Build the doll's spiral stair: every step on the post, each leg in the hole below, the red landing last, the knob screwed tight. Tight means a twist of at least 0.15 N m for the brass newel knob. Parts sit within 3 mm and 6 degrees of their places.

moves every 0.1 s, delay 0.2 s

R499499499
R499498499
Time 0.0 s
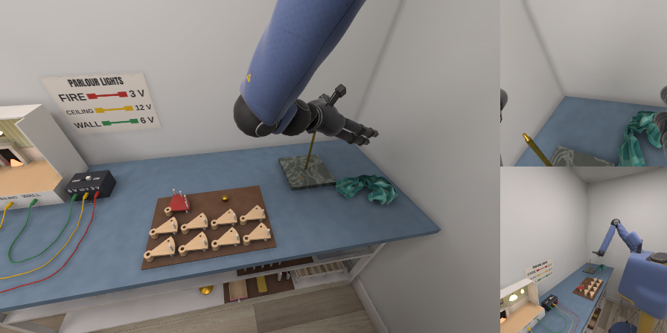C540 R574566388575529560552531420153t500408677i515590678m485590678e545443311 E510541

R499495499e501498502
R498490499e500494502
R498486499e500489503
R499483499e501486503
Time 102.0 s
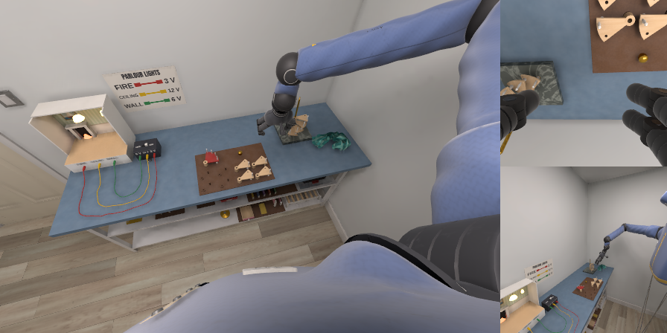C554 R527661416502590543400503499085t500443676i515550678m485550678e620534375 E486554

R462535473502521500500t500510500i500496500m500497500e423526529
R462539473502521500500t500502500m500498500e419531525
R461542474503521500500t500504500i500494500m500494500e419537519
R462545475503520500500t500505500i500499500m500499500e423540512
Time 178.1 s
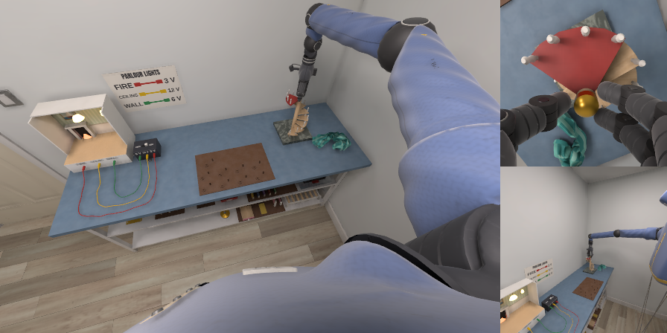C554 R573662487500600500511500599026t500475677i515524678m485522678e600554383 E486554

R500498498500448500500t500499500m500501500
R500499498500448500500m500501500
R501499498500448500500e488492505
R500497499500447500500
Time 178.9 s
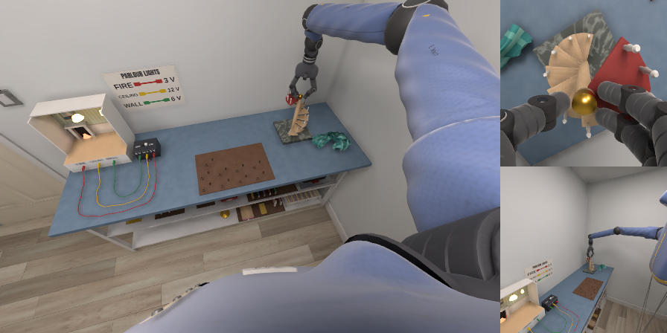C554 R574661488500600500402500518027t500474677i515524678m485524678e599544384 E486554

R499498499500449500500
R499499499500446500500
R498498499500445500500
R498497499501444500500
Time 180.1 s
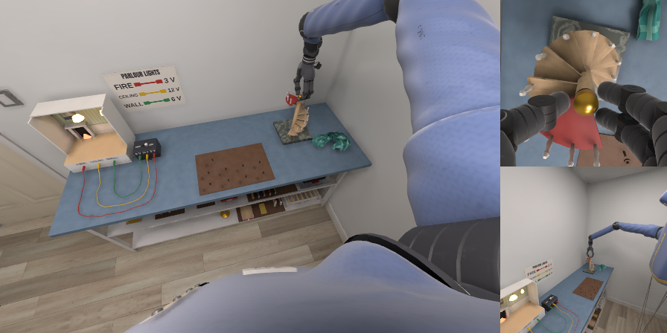C554 R573662488500600500553500415027t500474677i515524678m485524678e589527385 E486554

R499498497501451500500
R500498497501451500500
R499497497500450500500
R499498497500450500500
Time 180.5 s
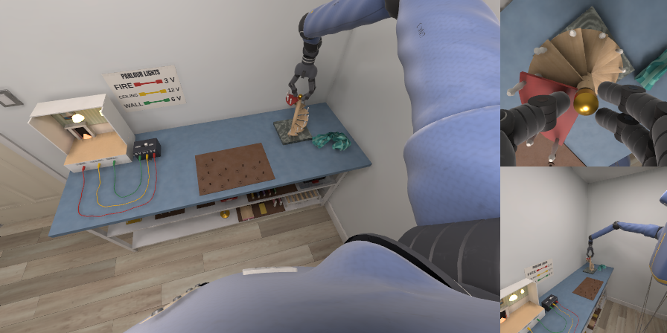C554 R573661488500600500596500471027t500474677i515524678m485524678e590526385 E486554

R499498497500458500500
R500498497500477500500
R499498498
R499498498500499500500
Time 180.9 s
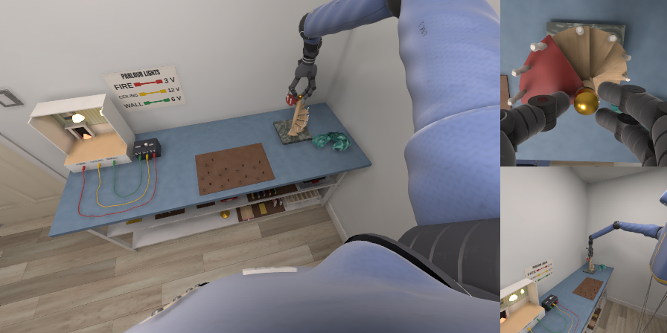C554 R573661487500600500596500526027t500474677i515524678m485524678e590526385 E486554

hold
hold
R499498499500501500500t500505500i500495500m500495500e496514503
Re498517503
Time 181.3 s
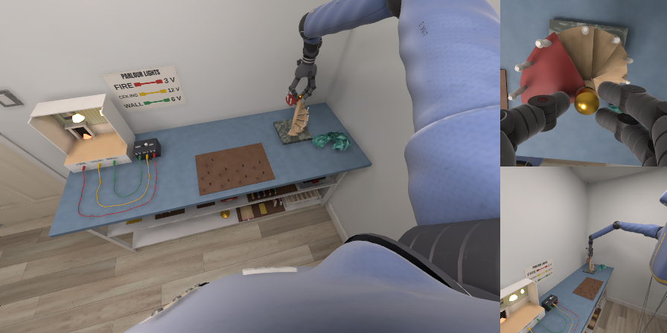C554 R572661487500600500596500528027t500474677i515524678m485524678e590526385 E486554

R500499498500502500500t500505500i500495500m500495500
Rt500505500i500494500m500495500
R499498498500502500500t500501500i500499500m500499500
R499498498500503500500t500504498i500497498m500497498
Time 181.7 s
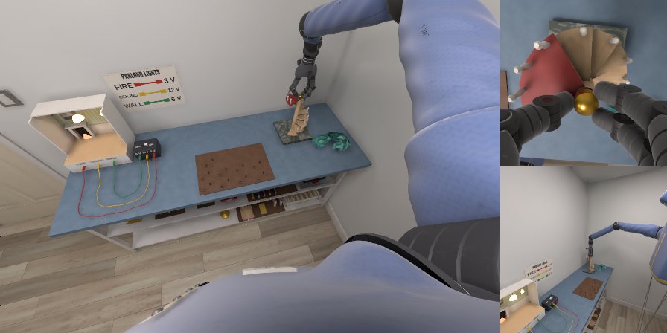C554 R572661488500600500597500525017t500479677i515519679m485519678e591528385 E486554

R499499498500505500500t500508496i500494497m500494497
R499499499500511500500t500510496i500492497m500493497
R499498499500530500500t500509497
R499498500500549500500
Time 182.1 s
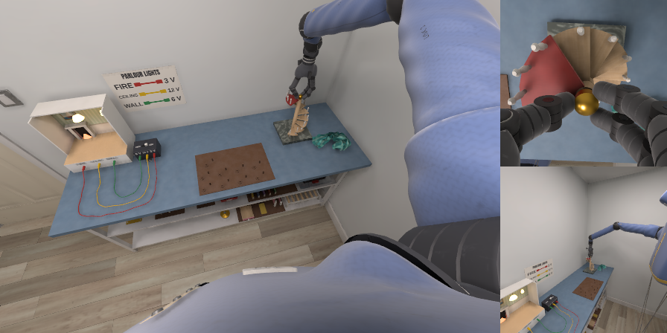C554 R572662488500600500598500520015t500481676i515518678m485518677e591529385 E486554

R499498500500558500500
R500498500500559500500
R500498500500559500500
R500498499500558500500
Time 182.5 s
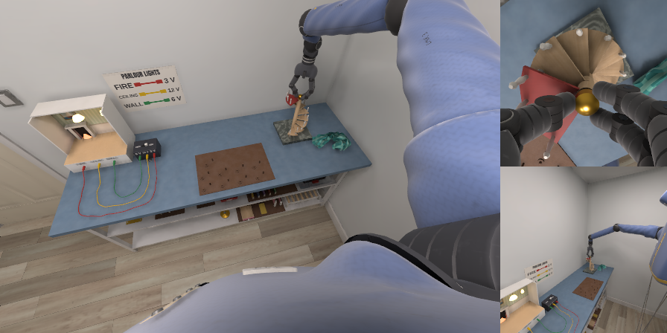C554 R572662488500600500583500444015t500481676i515518678m485518677e595537385 E486554

R500498499500558500500
R500498499499557500500
R500498498499556500500
R500498498500555499500
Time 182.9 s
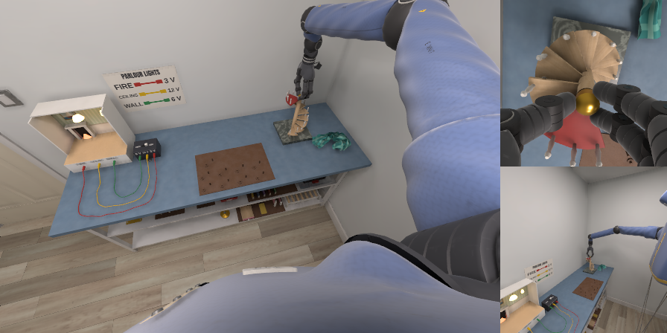C554 R573662489500600500515500401015t500481676i515519678m485518677e596544385 E486554

R500498497500555499500
R500498497500554500500e492515502
R500498497500554500500
R499498497500553500500
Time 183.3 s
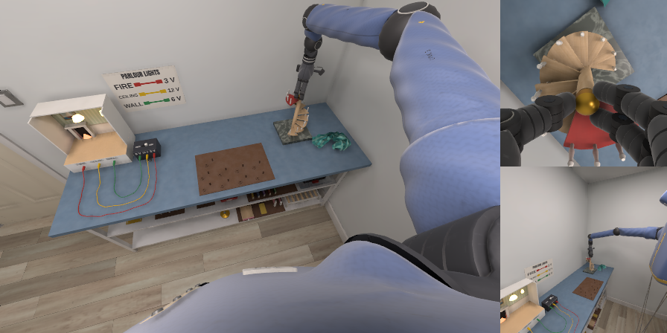C554 R573662488500600500440500420015t500481676i515519678m485518677e598549384 E486554

R499498497500553500500
R499498496500552500500
R498498497500552500500
R498498497500551500500
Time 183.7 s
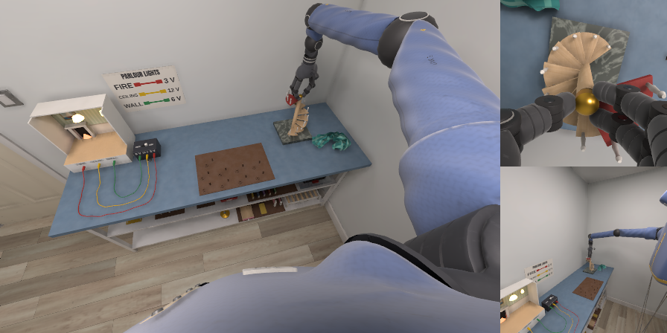C554 R574662488500600500401500484015t500481676i515518678m485517677e599554384 E486554

R497498497500551500500
R497498497500551500500e489509503
R497498497500550500500
R497498497500549500500
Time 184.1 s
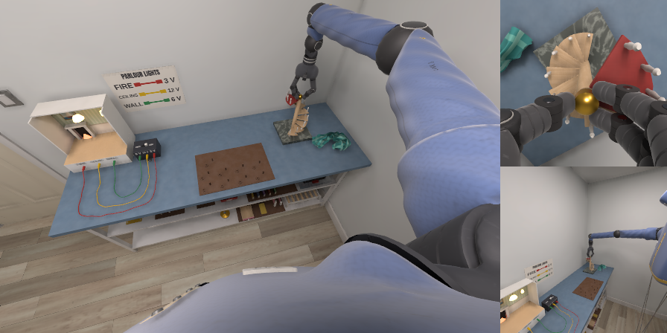C554 R574662488500600500416500555014t500481676i515518678m485517677e599558383 E486554

R497498497500549500500e488508504
R497498498500549500500
R496498498500549500500e488503502
R496498498500549500500m500496499e489501502
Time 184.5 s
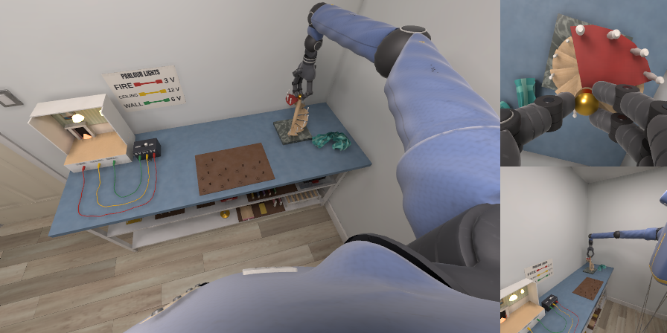C554 R573662487500600499472501596015t500480676i515518678m485517677e599560383 E486554

R497498499500549500500e488501502
R497498499501549500500
R497498499501549500500e490502504
R497498499500545500500
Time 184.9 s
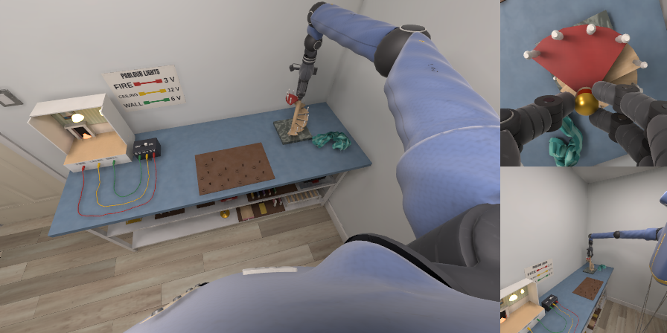C554 R573661487500600500541500591015t500480676i515518678m485517677e599560383 E486554

R497498499500529500500
hold
hold
hold
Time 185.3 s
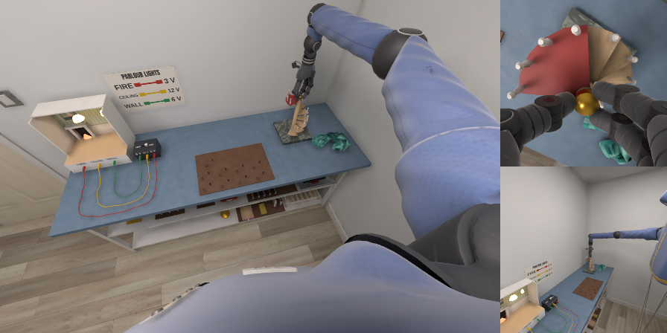C554 R573662487500600499576500565015t500481676i515518678m485517677e599561384 E486554

R499498498500500500500
hold
hold
hold
R498498498501499500500t500506498i500496499m500498500
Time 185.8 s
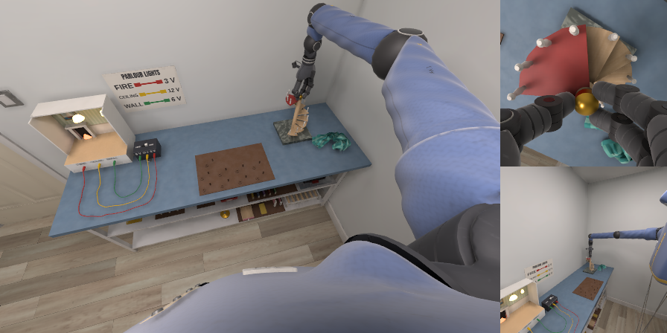C554 R573662487500600499576500565015t500481676i515518678m485517677e599561384 E486554

R498498499501498500500t500501500i500499500m500499500
R498498499500495500500t500499500i500501500m500501500e488496503
R498498499500490500500t500497500i500502500m500503500e487492505
R498498498500475500500t500496500i500504500m500504500
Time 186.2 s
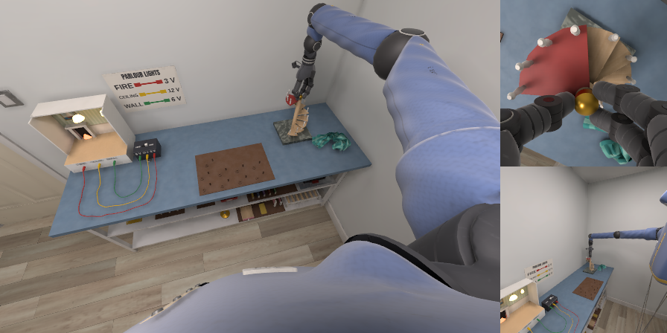C554 R573662487500600500574500567016t500480677i515519678m485517678e599560384 E486554

R499498498500460500500t500496500i500504500m500504500e491492502
R500499497500451500500t500498500m500503500
R501497497500448500500
R501496497500448501500
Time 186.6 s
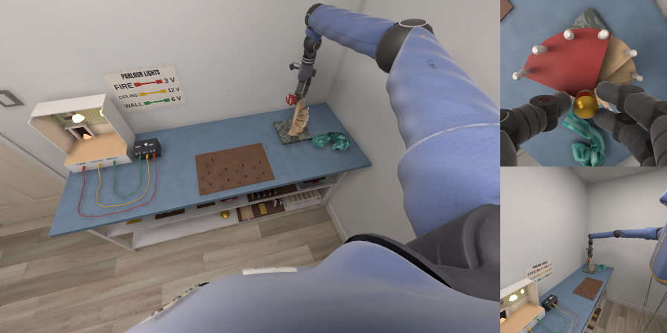C554 R573661487500600500533500594025t500475677i515523678m485522678e599554384 E486554

R501498497500448500500t500499500i500501500e489494503
R501498498500448500500m500501500
R500498499500448500500
R500499498500448500500
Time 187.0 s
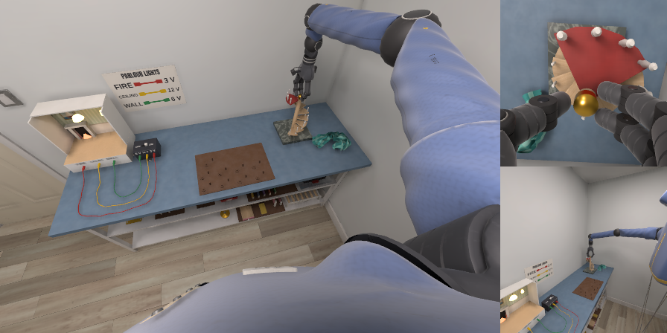C554 R573662487500600500468500595026t500475677i515524678m485523678e600552384 E486554

R500498499501448500500e490490503
R501497499501447500500
R500498498500450500500
R500498498500454500500
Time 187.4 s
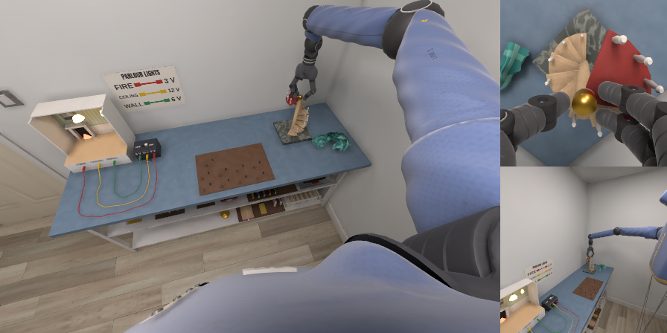C554 R574663488500600500408500538027t500474677i515524678m485524678e598546384 E486554

R499498499500454500500
R499498499500450500500
R498498499500447500500
R499498498500445500500
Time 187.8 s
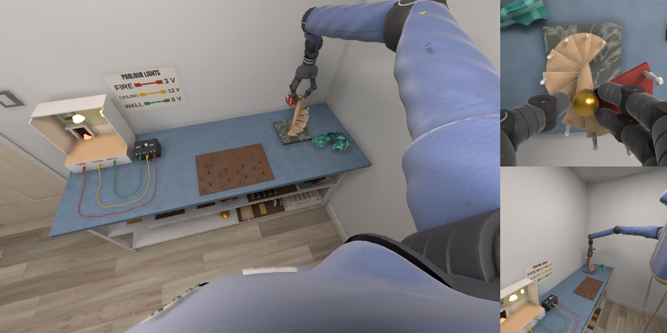C554 R574662488500600500404500471027t500474677i515524678m485524678e596542385 E486554

R498497498501444500500
R499497499501443500500
R499498498501442500500
R498498499500443500500
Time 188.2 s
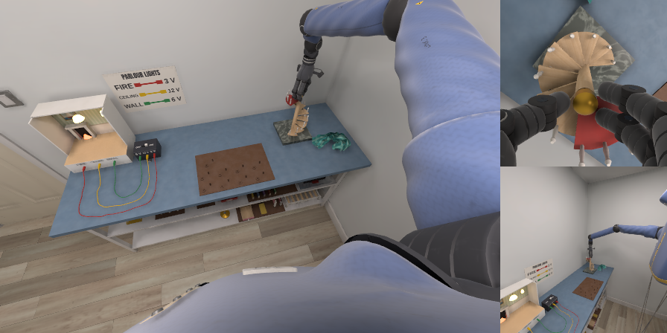C554 R573662488500600500455500411027t500474677i515524678m485524678e594536385 E486554

R498498498500445500500e482489503
R497498498500447500500
R498498497500449500500
R498498497500450501500
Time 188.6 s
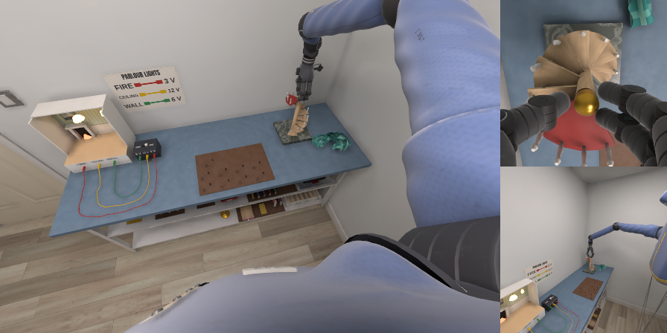C554 R573662488500600499533499406027t500474677i515524678m485524678e589528385 E486554

R500498497501450501500
R500498497501451500500
R499498497501451500500
R498498497500450500500
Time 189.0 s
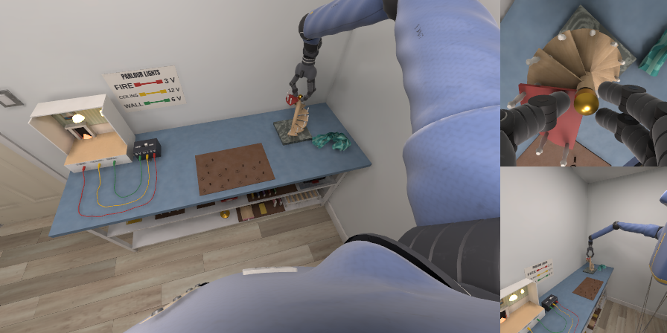C554 R573662488500600500587500451027t500474677i515524678m485524678e589527385 E486554

R499498497500451500500
R499498497500455500500
R500498498500472500500
hold
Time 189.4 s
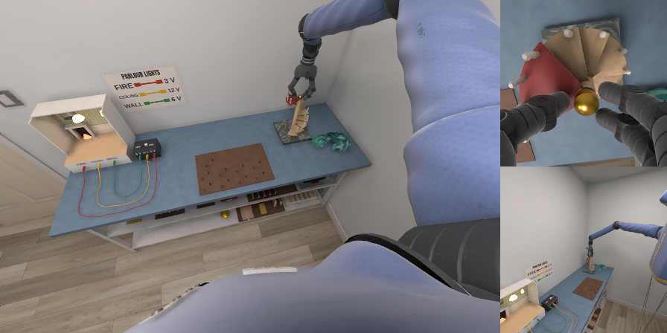C554 R572662488500600500598500518027t500474677i515524678m485524678e590527385 E486554

R499498498
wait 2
Rt500501500i500498500m500499500
Rt500505500i500494500m500495500e497515503
R500498498500501500500
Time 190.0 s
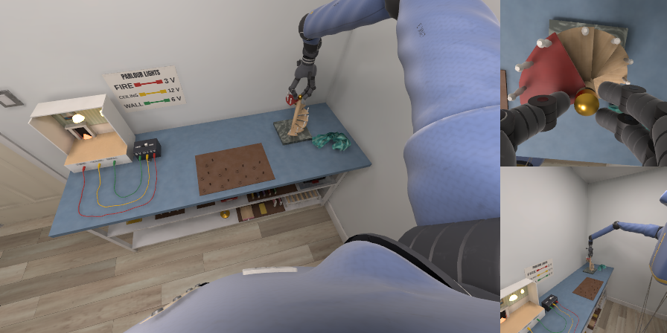C554 R572662488500600500596500527027t500474677i515524678m485524678e589527385 E486554

Rt500505500i500494500m500495500
R499498498500502500500t500505500i500499500m500495500
Rt500501499i500498499m500499500
R499498498500503500500t500504498i500495498m500498499
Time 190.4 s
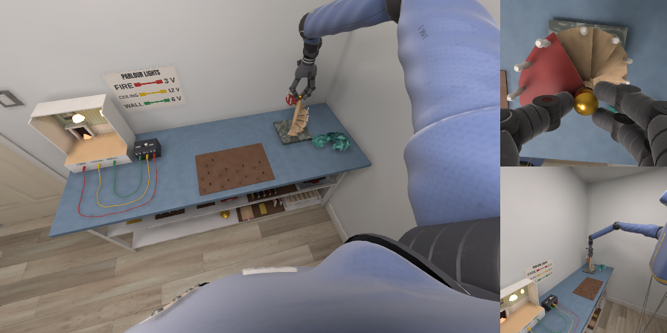C554 R573662488500600500597500526018t500479677i515519679m485519678e591528385 E486554

R499499498500505500500t500507497i500492497m500495498
R499498498500511500500i500493498
R499498499500530500500
R499498500500549500500
